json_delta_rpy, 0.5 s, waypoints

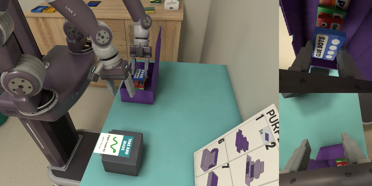R 331 -90 154, 21 0 -98, -96 17 -20, 64. L 350 128 89, -1 -43 -90, 100 0 -2, 49. Base. Camera 503 -581 599, -16 73 -66, 98 18 -4

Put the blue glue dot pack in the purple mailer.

{"right": {"position": {"x": 0.7, "y": 0.2, "z": -0.3}, "rotation": {"roll": 0.0, "pitch": 0.1, "yaw": 0.0}}, "left": {"position": {"x": 0.7, "y": -0.4, "z": -31.7}, "rotation": {"roll": 0.3, "pitch": -0.7, "yaw": 0.3}, "grip": 0.68}, "base": {"forward": 0.1, "left": -0.1, "turn_left": 0.0}}
